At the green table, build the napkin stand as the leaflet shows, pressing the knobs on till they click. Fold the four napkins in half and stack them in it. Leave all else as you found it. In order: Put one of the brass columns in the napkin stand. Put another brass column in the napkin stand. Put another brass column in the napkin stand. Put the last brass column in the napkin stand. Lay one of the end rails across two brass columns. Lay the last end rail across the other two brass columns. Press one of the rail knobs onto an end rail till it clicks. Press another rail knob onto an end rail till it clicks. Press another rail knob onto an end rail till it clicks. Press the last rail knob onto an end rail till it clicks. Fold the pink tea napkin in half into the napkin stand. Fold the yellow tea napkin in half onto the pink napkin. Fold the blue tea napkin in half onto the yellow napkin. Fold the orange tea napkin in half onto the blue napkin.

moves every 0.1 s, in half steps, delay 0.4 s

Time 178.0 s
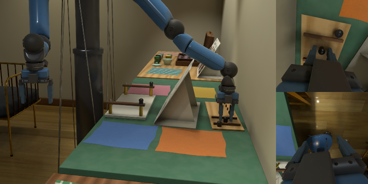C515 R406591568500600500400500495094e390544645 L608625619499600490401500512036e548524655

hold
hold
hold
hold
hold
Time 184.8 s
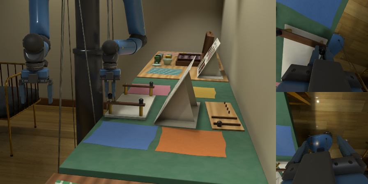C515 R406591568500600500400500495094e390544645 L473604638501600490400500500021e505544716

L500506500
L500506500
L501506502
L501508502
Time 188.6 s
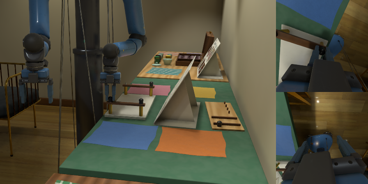C515 R406591568500600500400500495094e390544645 L473608638500599489400500500022e505544717

L501508502
L501502502
L501498502
L501494502
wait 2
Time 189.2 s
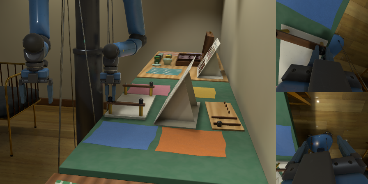C515 R406591568500600500400500495094e390544645 L473609638499599489400499500021e505544717

hold
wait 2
L501500502
hold
hold
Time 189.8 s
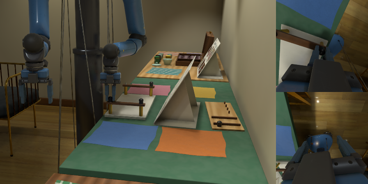C515 R406591567500600500400500495094e390544645 L473609638499599490400499500021e505543717

hold
L500500500
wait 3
L500500500500500500515
hold
hold
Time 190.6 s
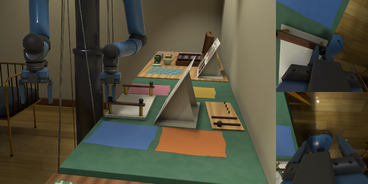C515 R406591568500600500400500495094e390544645 L473609638499599490400499500021e505544717

hold
L500498500
L501492502
L501482502
L500458500
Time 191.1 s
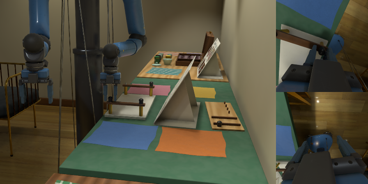C515 R406591568500600500400500495094e390544645 L473609638499599490400499500036e505544717

L498442501
L498462501
L500490500
hold
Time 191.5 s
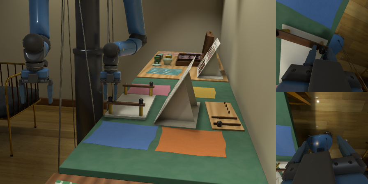C515 R406591568500600500400500495094e390544645 L473605638499599490400499500036e505543717

L500500500
L504496498
L520486491498500496500
L541476485498500494500
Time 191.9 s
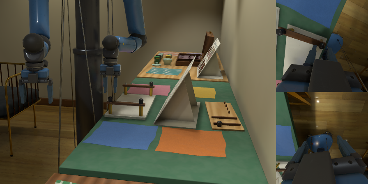C515 R406591568500600500400500495094e390544645 L473599638499599490400499500036e505543717

L560464477495500493500
L574454471492500492500
L580450468494498492500
L580450468494498492500
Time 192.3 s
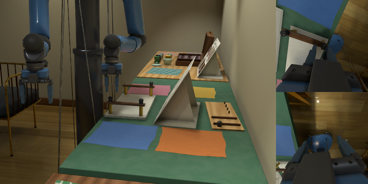C515 R406591568500600500400500495094e390544645 L477596636501599489400501500036e502543718

L581450470493500490500
L581450470492500490500
L582452468492500492500
L583452469494498492500
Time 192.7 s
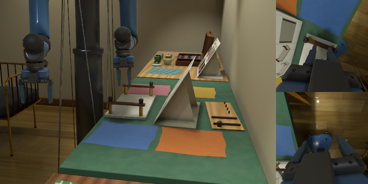C515 R406591568500600500400500495094e390544645 L494585629507599484400506499036e490545716

L581450470492498490500
L581452470492500490500
L583454471492500492500
L584454473492500492500
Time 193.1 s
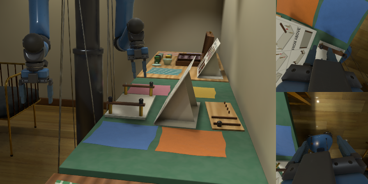C515 R406591568500600500400500495094e390544645 L512574622512597479401512498036e484548705

L584454473491500493500
L585456475491500495500
L585458475491500495500
L585460475493500494500
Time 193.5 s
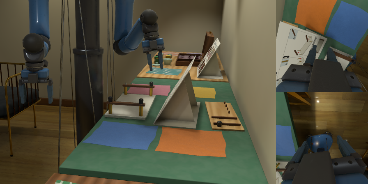C515 R406591568500600500400500495094e390544645 L531564616518594472402518497036e486551691

L588464476494500496500
L588472478495502498500
L589484480498502501500
L590498482503502501500
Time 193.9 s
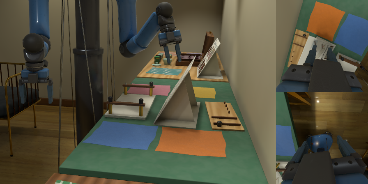C515 R406591568500600500400500495094e390544645 L550554610521592466402521496036e496551677

L584524484508504503500
L573548489511504506500
L558568493512504508500
L546582496514504507500
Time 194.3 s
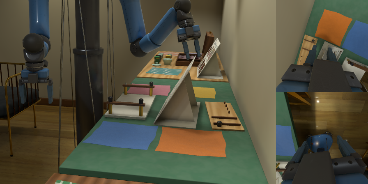C515 R406591568500600500400500495094e390544645 L570551605520592465402520498036e511547666

L538588497514504507500
L532590499514504507500
L529592501516504506500
L527594502516504506500
